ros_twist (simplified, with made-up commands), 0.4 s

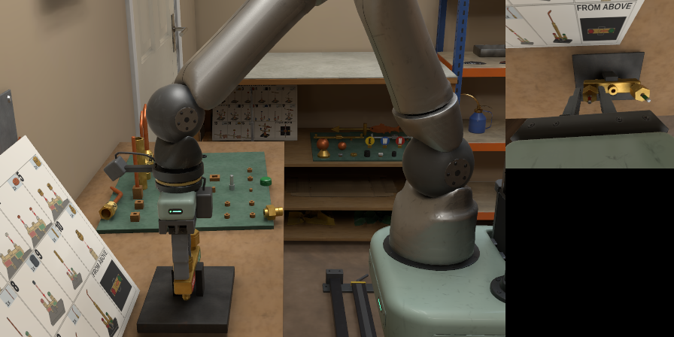R 443 227 94, 1 0 -100, 7 -100 0, 32. Base. Camera 291 1065 549, 5 -94 -35, -100 -5 -2

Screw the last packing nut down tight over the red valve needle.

twist: {linear: {x: 0.000, y: 0.000, z: -0.001}, angular: {x: -0.02, y: 0.00, z: 2.25}}
gripper: {position: 0.032}
cmd_vel: {linear: {x: 0.000, y: 0.000}, angular: {z: 0.000}}
